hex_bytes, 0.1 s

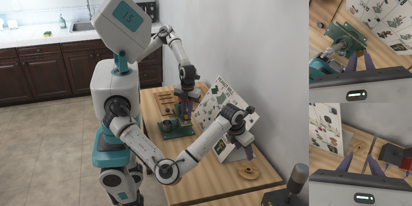R 354 743 725, 38 91 18, 42 0 -91, 60. L 146 776 1035, 0 100 1, 85 0 -53, 25. Base. Camera 924, -2 56 83, 100 3 0

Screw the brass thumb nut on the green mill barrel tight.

8008008008008008008728008008007FA801A7BFFF800800800
